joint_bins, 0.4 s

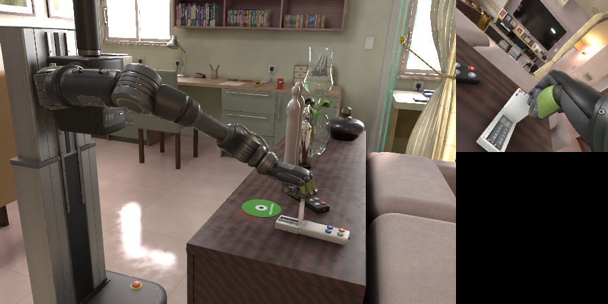R joints 98 12 48 67 -143 -37 106, 694 -8 92, 37 2 -93, 93 -3 37, 0, tips 23 47 76, 21 53 110, 6 50 71, -12 46 64, -27 43 58. Torso joints 687. Camera 751 -879 483, -29 91 -30, 95 31 3

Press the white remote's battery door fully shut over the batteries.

133 138 126 163 123 112 141 0 128 128 128 128 128 128 128 128 128 128 128 128 128 128 128 128
